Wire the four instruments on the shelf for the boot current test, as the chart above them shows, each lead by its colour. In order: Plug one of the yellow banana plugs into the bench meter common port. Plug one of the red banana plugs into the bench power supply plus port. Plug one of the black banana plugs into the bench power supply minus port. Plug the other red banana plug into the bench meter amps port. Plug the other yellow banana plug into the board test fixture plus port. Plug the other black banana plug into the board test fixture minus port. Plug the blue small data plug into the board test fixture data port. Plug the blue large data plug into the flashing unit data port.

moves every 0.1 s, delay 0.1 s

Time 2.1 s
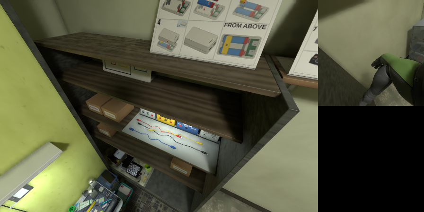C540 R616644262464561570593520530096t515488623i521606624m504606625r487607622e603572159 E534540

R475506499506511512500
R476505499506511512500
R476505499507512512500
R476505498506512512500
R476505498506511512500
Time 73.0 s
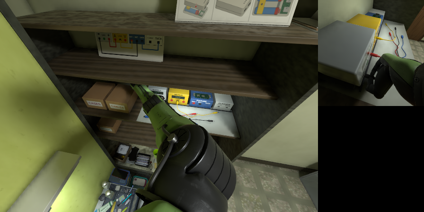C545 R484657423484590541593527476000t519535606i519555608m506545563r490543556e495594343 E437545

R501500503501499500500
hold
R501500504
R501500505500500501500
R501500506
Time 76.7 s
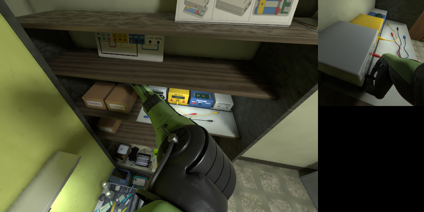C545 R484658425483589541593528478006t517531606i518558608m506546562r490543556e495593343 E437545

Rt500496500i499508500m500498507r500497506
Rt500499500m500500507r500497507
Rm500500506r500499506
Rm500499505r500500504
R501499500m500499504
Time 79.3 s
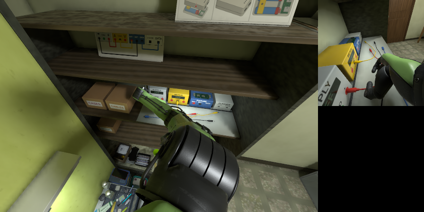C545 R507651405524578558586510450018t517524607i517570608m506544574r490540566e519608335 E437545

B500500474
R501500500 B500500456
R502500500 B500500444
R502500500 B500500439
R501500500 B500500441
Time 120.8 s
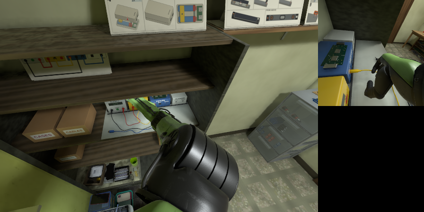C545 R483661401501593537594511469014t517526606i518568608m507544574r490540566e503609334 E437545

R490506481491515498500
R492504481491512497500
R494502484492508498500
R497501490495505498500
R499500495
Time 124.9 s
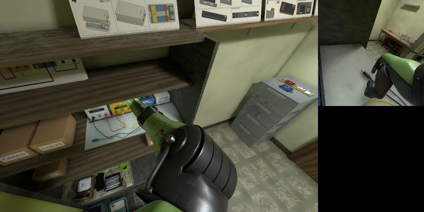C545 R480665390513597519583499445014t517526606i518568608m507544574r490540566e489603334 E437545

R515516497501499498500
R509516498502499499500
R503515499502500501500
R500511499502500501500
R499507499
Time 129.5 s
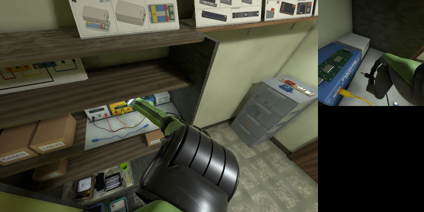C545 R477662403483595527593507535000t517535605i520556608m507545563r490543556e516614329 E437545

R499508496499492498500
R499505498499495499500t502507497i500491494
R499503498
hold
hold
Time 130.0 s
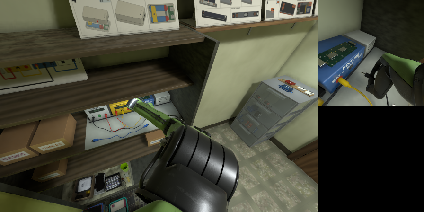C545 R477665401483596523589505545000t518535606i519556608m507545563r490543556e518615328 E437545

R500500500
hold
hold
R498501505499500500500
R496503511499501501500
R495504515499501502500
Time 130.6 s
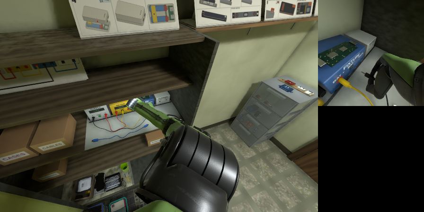C545 R476666403482596522589506545000t518535606i519556608m507545563r490543556e517615329 E437545

R495504516499501502500
R495502514499501502500
R495501511500500502500
R496500509500500502500
R498499506
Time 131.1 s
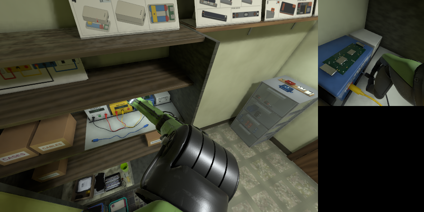C545 R474667410479595521590510543000t518535606i519556608m507545563r490543556e509612332 E437545

R499499504
R499500503
R499499503
hold
R499500501500500500500
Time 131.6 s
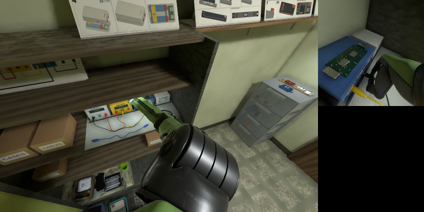C545 R473667412478595521590511543000t517535606i519556608m507545563r490543556e507611333 E437545

R499500501
Rt502509496i502490493
Rt503513494i503486491
R499500502500501501500t503514493i503486490
R499500502500502501500t503515493i504485490
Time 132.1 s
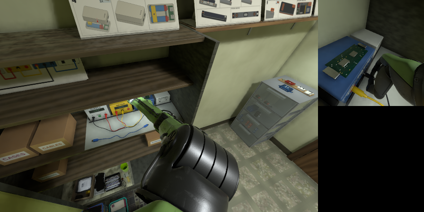C545 R473667412478595521590512542000t517535606i519555608m507545563r490543556e507611333 E437545

Ri503485490
R499500501499501500500
R499500501499502500500
hold
R499499501500501500500
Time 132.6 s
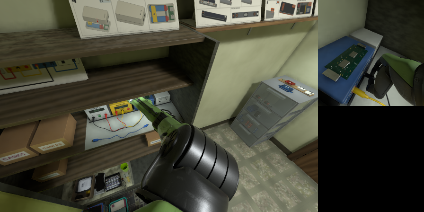C545 R473667412478595520591513539000t517535606i519555608m507545563r490543556e505610333 E437545

R500500501500502500500
R500500501
R499500501500501500500
R499499501500502501500
hold
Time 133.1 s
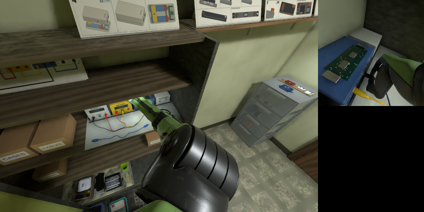C545 R473667412478595521592513537000t517535606i519555608m507545563r490543556e505610334 E437545

R499500501499501500500
R499500501499501500500
R500500501500502500500
R500499502500502501500
hold
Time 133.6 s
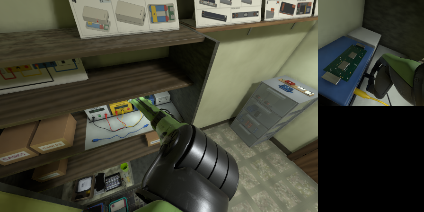C545 R473667412478595521593514534000t517535606i519555608m507545563r490543556e504609334 E437545

R499500501499501500500
R499500501499502500500
R499500502
R499500503500501501500
R499499504
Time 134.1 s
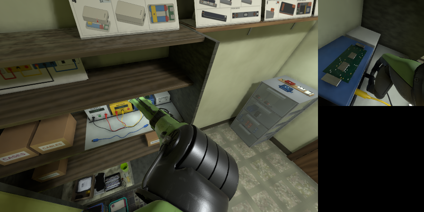C545 R473667413478595520594515532000t517535606i519555608m507545563r490543556e502608335 E437545

R499499504
R499499505
R498499506500500501500
R498499506
R498500506
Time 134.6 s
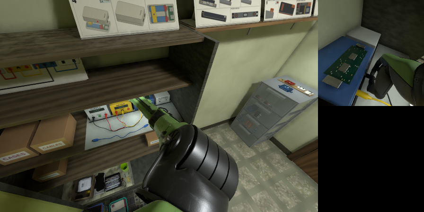C545 R472667414477595520594516531000t516535606i519555608m507545563r490543556e501607336 E437545

R498500507
R497500507500500501500
R498500507
R498500506
R498500507500499501500
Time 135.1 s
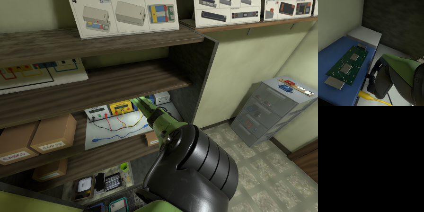C545 R472668415476595520594517531000t516536605i519555608m507545563r490543556e500606336 E437545

R497500508
Rt506514494
Rt504515493i503485491
R498500506
R498500505500500500500
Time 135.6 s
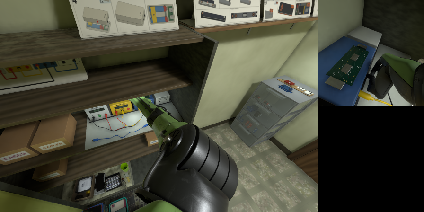C545 R471668416475595520593518531000t515536605i519556608m507545563r490543556e499606337 E437545

R499500504
R499500502
R500500501500499499500
R500500500
R500499500
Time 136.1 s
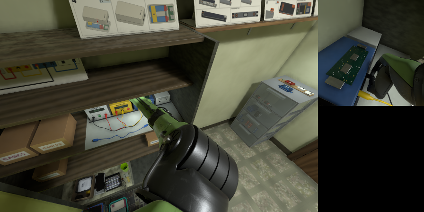C545 R472667414476595520593516532000t515536606i519556608m507545563r490543556e501607335 E437545

R500499499
R500500499500500500500
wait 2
Rt502508496i502492495
Rt499500500i500499500
Rt500498500i500501500
R500500500t500497501i499502500
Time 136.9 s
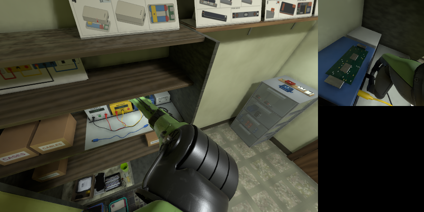C545 R472667414477595521594516531001t516535606i519557609m507545563r490543556e501607335 E437545

Rt500496500i499503499
Rt500492500i499510499m500499503r500499502
Rt501492501i499510499m500500506r500499505
Rt501497500i499506500m500500506r500499505
Rm499500506r500499505
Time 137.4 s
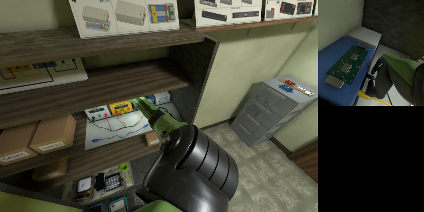C545 R472667414477595520594516531012t516527606i518565608m507544566r490542558e501607335 E437545

Rt501501499m499499505r500499505
R500499499m500499504r500499505
R501496498500500499500m500500503
R502493496500500498500
R502491495501500498500
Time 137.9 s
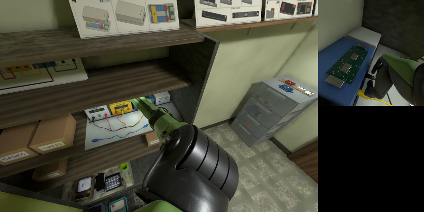C545 R472667413477595520594516532013t517527606i517567608m506543573r490540565e502607335 E437545

R502490494503500499500
R502488493504500499500
R507490490505503499500t500497501i500502500
R516494486505509499500
R523498483506514499500
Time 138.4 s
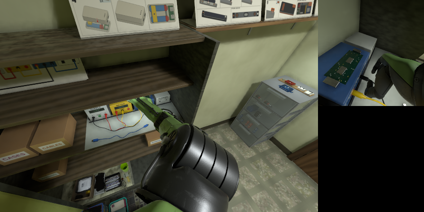C545 R475661409481594528595511529015t517526606i517568608m506544574r490540566e511611332 E437545

R525499482506516499500
R525501481506515498500
R525502480506515498500
R526503479507515498500
R527505477508515498500
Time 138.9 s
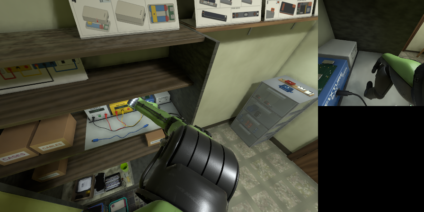C545 R488661400492591542600506505017t517524607i517569608m506544574r490540566e520614329 E437545

R524506478507513499500
R519506482506510499500
R512505488504506499500
R505502495
hold
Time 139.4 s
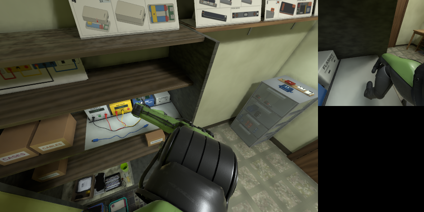C545 R500663390504585553599505484017t517524607i517569608m506544574r490540566e530617325 E437545

hold
hold
hold
R500495500e499495500
R500487500e499487500
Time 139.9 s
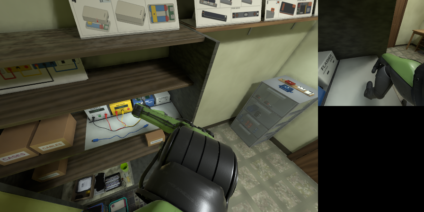C545 R500663390504585553599505484017t517524607i517569608m506544574r490540566e529617325 E437545

R500480500e500481500
R500479499e500479500
R500483499e499481499
R500490500e499489499
R500497500
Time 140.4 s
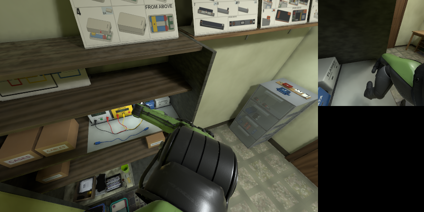C545 R500663391504585553599505484017t517524607i517569608m506544574r490540566e529617325 E437545

hold
hold
hold
hold
B500500507
B500500521
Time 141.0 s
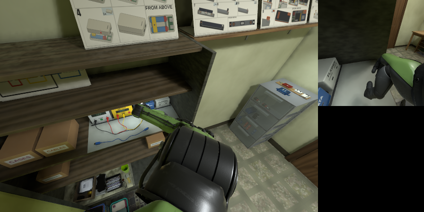C545 R500663390504585553599505484017t517524607i517569608m506544574r490540566e530617325 E437545

R499500500 B500500535
B500500538
B500500527
hold
hold
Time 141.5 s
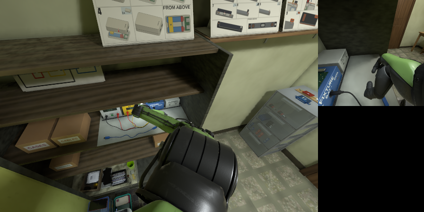C545 R500663390504585553599505484017t517524607i517569608m506544574r490540566e530617325 E437545

hold
hold
hold
hold
R490505499499502503500
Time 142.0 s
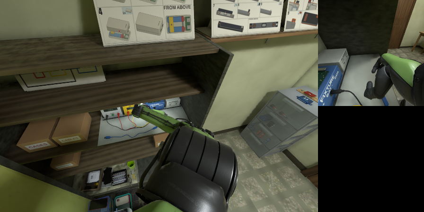C545 R500663390504585553599505484017t517524607i517569608m506544574r490540566e529617325 E437545

R481511498498505506500
R472517495496508507500
R467520491494510507500
R472518486494512504500
R481514482494513501500
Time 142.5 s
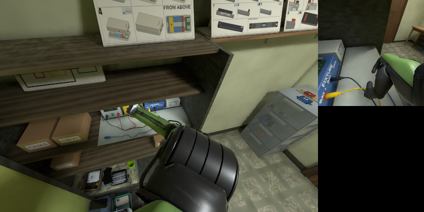C545 R489670388502588548595513473017t517524607i517569608m506544574r490540566e517619323 E437545

R491510483495511499500
R496506487496508498500
R499503491498505498500
R499502495499503499500
hold
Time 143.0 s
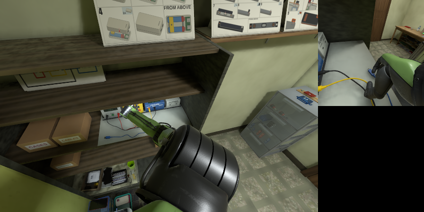C545 R484675380511591539589509455017t517524607i517569608m506544574r490540566e506620322 E437545

hold
hold
R506500499500498499500i500501500
R512501498501496498500
R516503496502496498500
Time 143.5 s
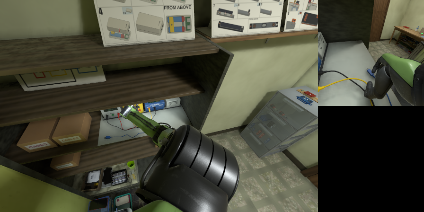C545 R485676380511591539589508455017t517524607i517569608m506544574r490540566e507620322 E437545

R517505494501498498500
R512506495499500497500
R506506498497501497500
R501506499495502498500
R500506499495502498500
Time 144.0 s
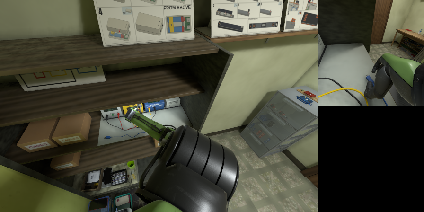C545 R492679378514591538590503457018t517524607i517570608m506544574r490540566e511622321 E437545

R500506499495502498500
R499506499495502499500
R499507498
R498509499
R499508500500500501500
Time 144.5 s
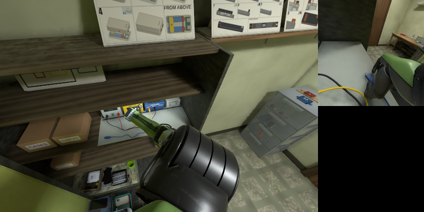C545 R492682377517594530589498455018t517524607i517570608m506544574r490540566e506621321 E437545

R500505500
hold
hold
R500501500t500504500i500495500
Rt500505500
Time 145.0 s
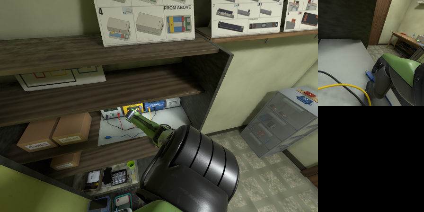C545 R491684377517594530589499455017t518524607i517570608m506544574r490540566e506621321 E437545

Ri501495500
Ri501495500
Ri501495500
Rt499502500i500495500
Rt499503500i500495500
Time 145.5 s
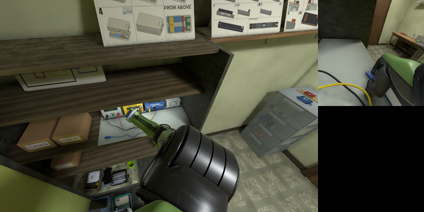C545 R491684377516594530589499455009t518529606i518562608m506544574r490540566e506621321 E437545

Rt499504500i500495500
Rt500500499i500499499
Rt501502499i501497498m500500499r500500499
Rt501504497i501495496m500500497r500500497
Rt501504499i501496498
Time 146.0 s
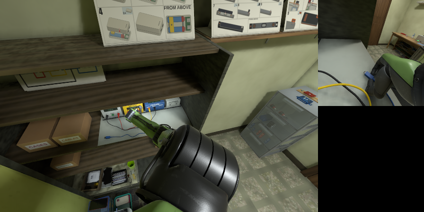C545 R491684377517594530589499455005t518531606i518559608m506544574r490540566e506621321 E437545

Ri500497499m500500497r500500497
Rt500501500m500500497r500500497
Rm500500497
Rm500500497r500501497
hold
